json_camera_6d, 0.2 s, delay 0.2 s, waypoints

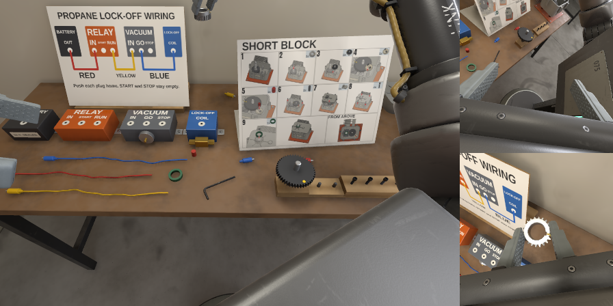R -72 -395 610, -38 19 91, 76 -50 42, 38. L -192 -16 199, 78 16 60, 47 48 -74, 110. Base. Camera 523, 0 -64 -77
{"right": {"position": [-0.072, -0.395, 0.610], "rotation": [-0.527, -0.848, -0.046, 0.761, -0.496, 0.419], "gripper": 0.038}, "left": {"position": [-0.192, -0.016, 0.199], "rotation": [0.406, -0.864, -0.299, 0.473, 0.478, -0.740], "gripper": 0.110}, "base": [0.000, 0.000, 0.000]}

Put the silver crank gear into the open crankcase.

{"right": {"position": [-0.073, -0.410, 0.573], "rotation": [-0.645, -0.754, -0.123, 0.612, -0.606, 0.508], "gripper": 0.029}, "left": {"position": [-0.194, -0.015, 0.200], "rotation": [0.406, -0.864, -0.299, 0.473, 0.478, -0.740], "gripper": 0.110}, "base": [0.000, 0.000, 0.000]}
